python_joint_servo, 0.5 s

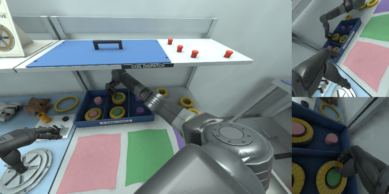R joints 60 13 -31 49 42 -71 -18, 664 -167 55, -9 -5 -99, 85 52 -10, 19, tips 15 29 125, 21 63 126, 4 63 126, -12 59 121, -27 61 109. L joints 104 70 -99 128 95 -52 -1, 370 184 203, 0 0 -100, -53 85 0, 96, tips 15 12 123, 21 -106 124, 4 -106 125, -13 -107 122, -28 -104 102. Torso joints 298. Base. Head -35 44. Camera 78 -47 591, 56 -42 -71, -58 -82 2
right.servo_j([1.055, 0.221, -0.534, 0.863, 0.738, -1.231, -0.322])
right.gripper.move(0.019)
right.move_thumb(0.015, 0.029, 0.125)
right.move_index(0.021, 0.063, 0.126)
right.move_middle(0.004, 0.063, 0.126)
right.move_ring(-0.012, 0.059, 0.121)
right.move_little(-0.027, 0.061, 0.109)
left.servo_j([1.818, 1.228, -1.728, 2.238, 1.661, -0.912, -0.015])
left.gripper.move(0.096)
left.move_thumb(0.015, 0.012, 0.123)
left.move_index(0.021, -0.106, 0.124)
left.move_middle(0.004, -0.106, 0.125)
left.move_ring(-0.013, -0.107, 0.122)
left.move_little(-0.028, -0.104, 0.102)
torso.move(0.298)
base.move(0.000, 0.000, 0.000)
head.move(-0.618, 0.760)

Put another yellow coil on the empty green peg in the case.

right.servo_j([1.062, 0.219, -0.535, 0.851, 0.739, -1.231, -0.326])
right.gripper.move(0.029)
right.move_thumb(0.015, 0.025, 0.124)
right.move_index(0.021, 0.071, 0.125)
right.move_middle(0.004, 0.067, 0.125)
right.move_ring(-0.012, 0.067, 0.121)
right.move_little(-0.027, 0.071, 0.109)
left.servo_j([1.817, 1.226, -1.729, 2.234, 1.663, -0.912, -0.018])
